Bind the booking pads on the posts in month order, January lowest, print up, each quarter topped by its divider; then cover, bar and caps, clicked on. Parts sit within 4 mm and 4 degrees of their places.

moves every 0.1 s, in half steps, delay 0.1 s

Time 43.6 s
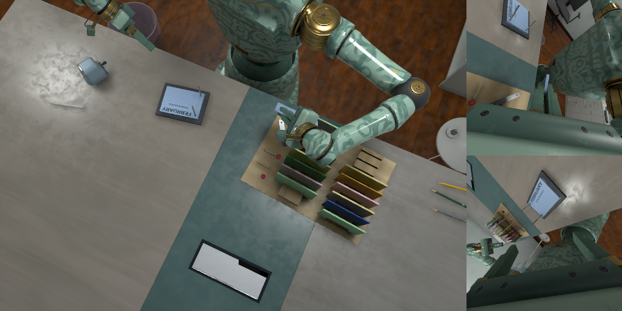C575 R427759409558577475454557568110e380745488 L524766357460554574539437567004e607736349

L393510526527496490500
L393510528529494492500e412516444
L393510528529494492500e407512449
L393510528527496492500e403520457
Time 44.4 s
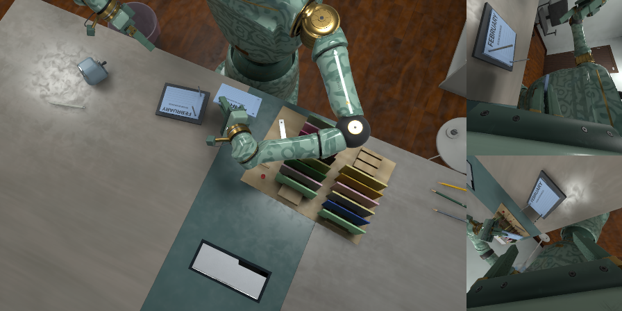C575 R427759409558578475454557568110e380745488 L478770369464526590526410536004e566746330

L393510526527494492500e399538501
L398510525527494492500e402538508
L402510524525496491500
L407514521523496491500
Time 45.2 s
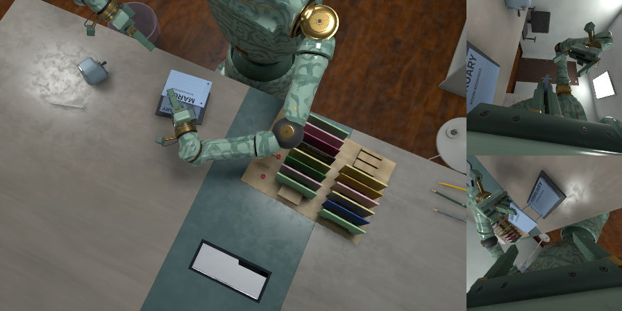C575 R427759409558577475454557568110e380745488 L439775378462498593514401503004e528761338

L471524508507498497500
L486518505
L496510501
L500506500
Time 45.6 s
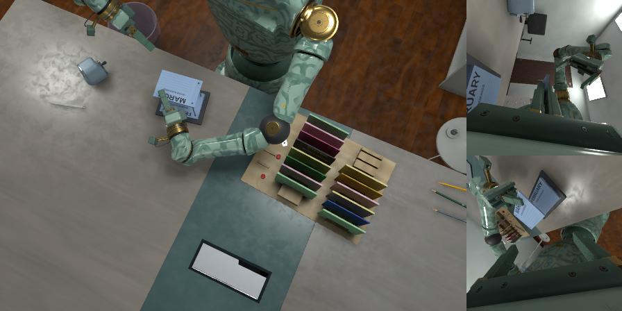C575 R427759409558577475454557568110e380745488 L434780379461494592513401499004e524764341

hold
hold
hold
L500504500
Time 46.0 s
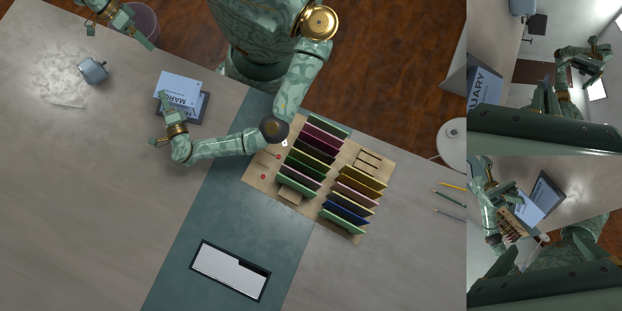C575 R427759409558577475454557568110e380745488 L433781379461494592512401499004e524764341

L498512500
L500518500
L502518500
L502514500
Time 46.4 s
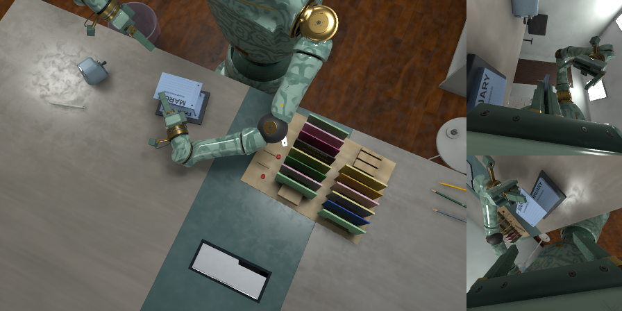C575 R427759409558577475454557568110e380745488 L433784379461494592512401499004e523766342

L500510502
L500508502
hold
L502500500
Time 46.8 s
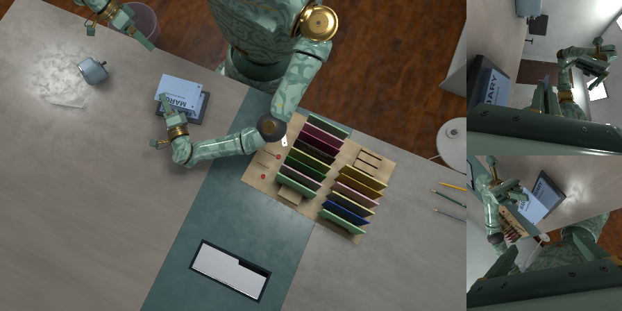C575 R427759409558577475454557568110e380745488 L433786379461494592513401499004e522767343

hold
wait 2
L500518500
L500538500
L501544502
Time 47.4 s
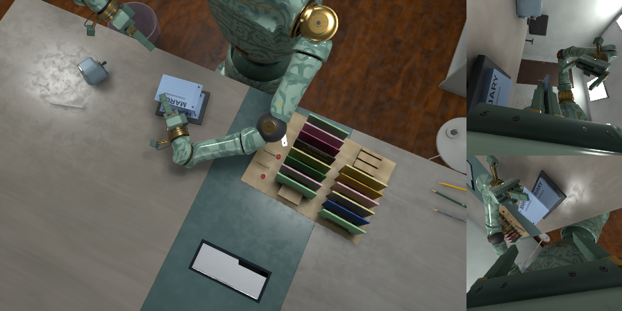C575 R427759409558577475454557568110e380745488 L433790379461494592513401499004e521769344

L501538502498500500531
L501522502
hold
hold
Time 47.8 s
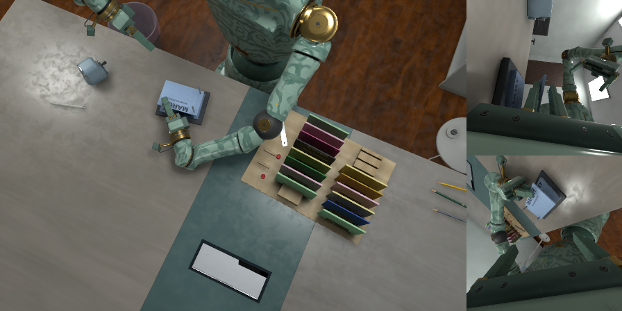C575 R427759409558577475454557568110e380745488 L433796379461495592512401500035e519771346

hold
hold
L508500481
L517500463
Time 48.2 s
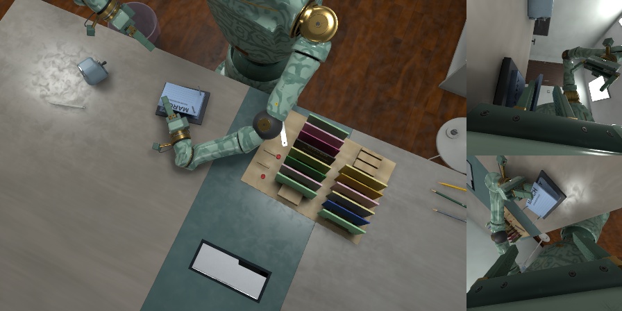C575 R427759409558577475454557568110e380745488 L433796379461495592512401500035e520771346

L522502452
L526496453500500500522
L539474464e538480470
L556452480e573470453
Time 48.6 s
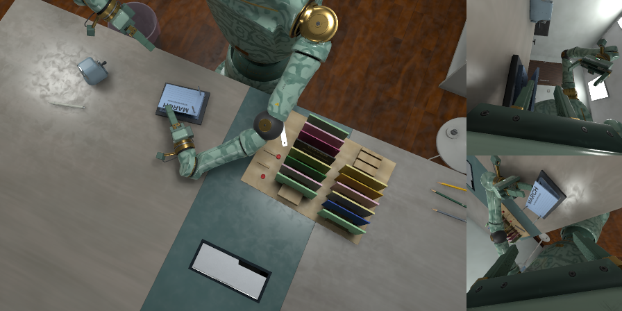C575 R426759409558577475454557568110e380745488 L438795369461495592512401500057e523769343

L567454503e591476454
L564470523e586488467
L543494527502500500500e555498484
L523510518
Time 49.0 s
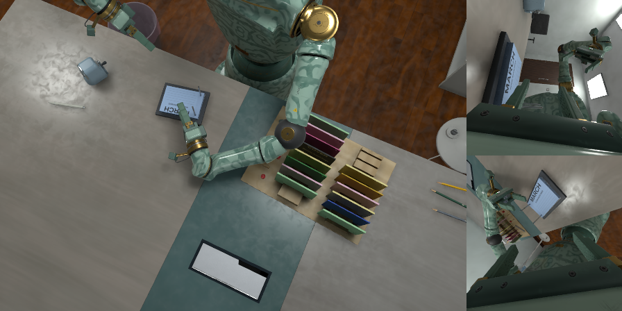C575 R427759409558577475454557568110e380745488 L451787370460495592512401500057e540765336

L508526510
L503534505
L501522502
L500508500
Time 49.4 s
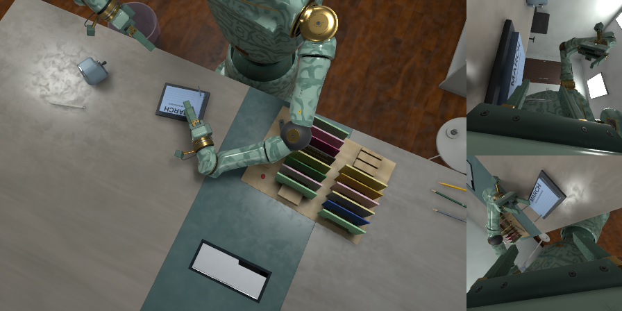C575 R427759409558577475454557568110e380745488 L453793372461494592512401499057e540768337

hold
hold
L496484472
L499468442498500501500
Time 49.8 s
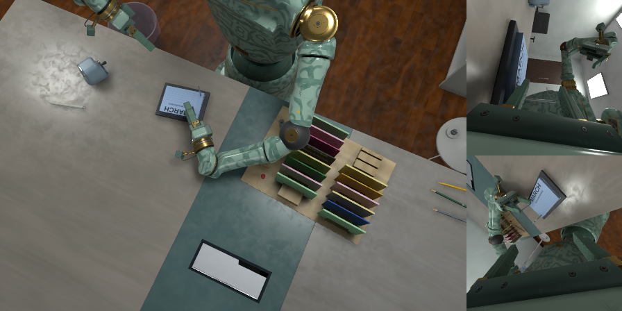C575 R427759409558577475454557568110e380745488 L453793371461494592512401499057e539768337

L519462426489500504500
L546462425482502506500
L574464429473502508500
L588470439469504511500
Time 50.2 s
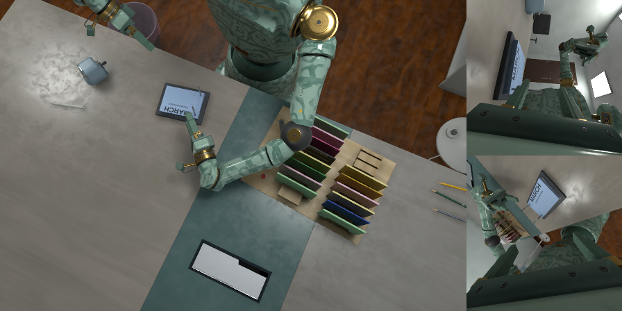C575 R427759409558577475454557568110e380745488 L459786355461502592516402509057e545759333

L595474444466504513500e582446482
L596476449467504511462e579446488
L597476447467504511500
L597478447466504513500
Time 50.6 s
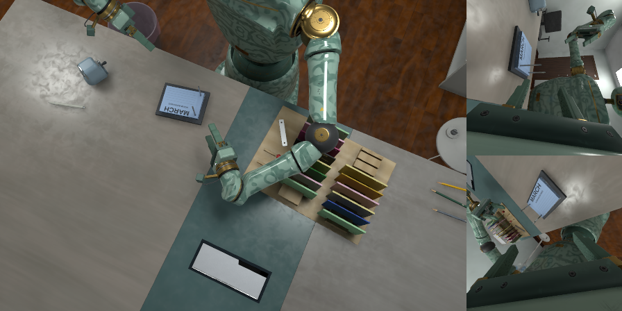C575 R427759409558577475454557568110e380745488 L479780343462522590524408532028e562748330

L599482445464506512500
L599484445465506510500
L597486445467504511500
L598488443466504513500
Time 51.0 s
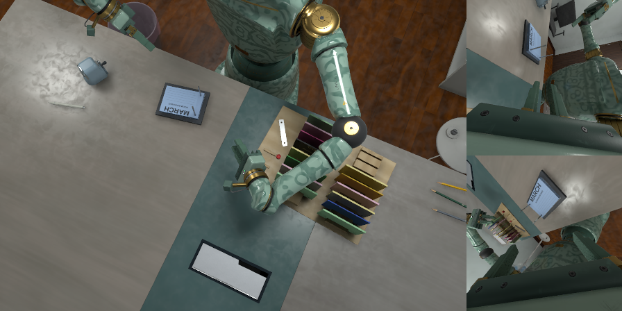C575 R427759409558577475454557568110e380745488 L500776331461541583532422554019e578741332

L600492441464504512500
L598494441465504510500
L598496441465504510500e548474522
L598498441464506512500
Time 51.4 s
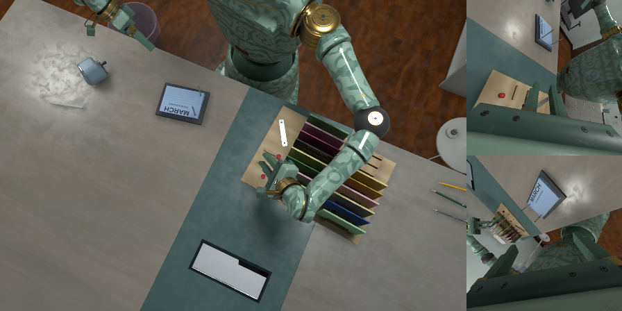C575 R427759409558577475454557568110e380745488 L521775318458557571540441571019e590736337

L600500441462506512500
L598500441463504510500
L599500439465504510500
L599500437464504512500
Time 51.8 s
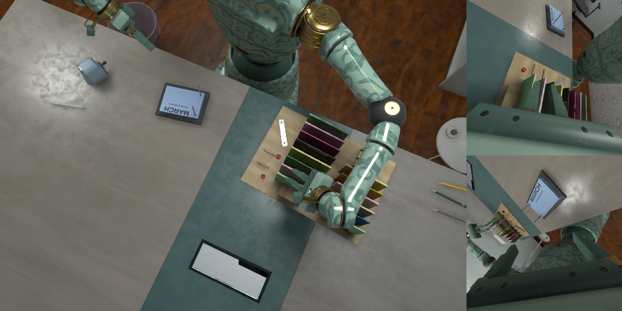C575 R427759409558577475454557568110e380745488 L542774305454570555546466582019e598734341

L599504439464504512500
L596508442465504510500
L579522451470504507500
L563534461476502505500
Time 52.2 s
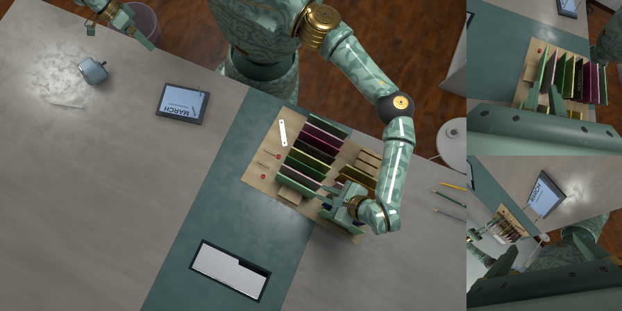C575 R427759409558577475454557568110e380745488 L562776292448577537550492586019e601734344

L536534478487502503500
L512524493
L500512498498500500500
L500504500
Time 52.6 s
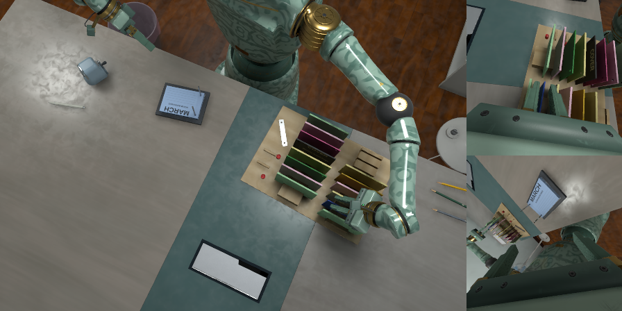C575 R427759409558577475454557568110e380745488 L568782288447578531551500586019e601736343

hold
hold
L504518501498498500500
L506536501
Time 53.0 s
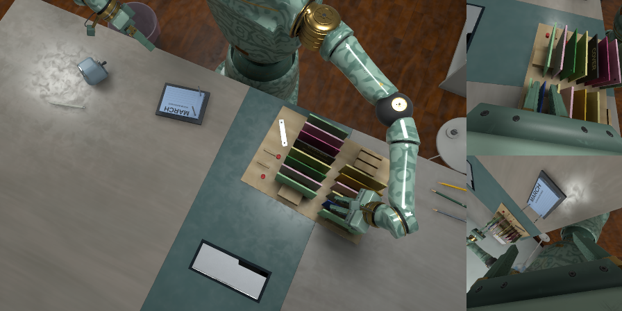C575 R427759409558577475454557568110e380745488 L569785288447579530550501587019e601736344

L505540503
L501534502
L502524500
L502516500
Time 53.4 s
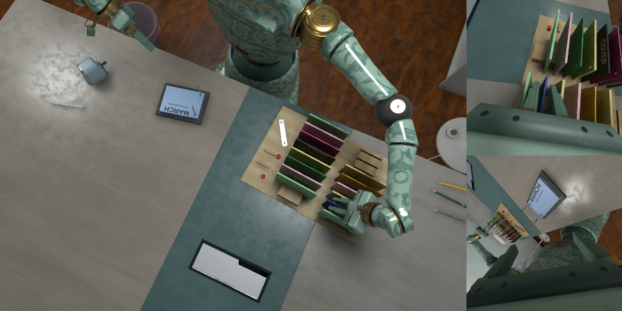C575 R427759409558577475454557568110e380745488 L569791288446579530550501587019e601738344

hold
hold
hold
L500500500500500500481
hold
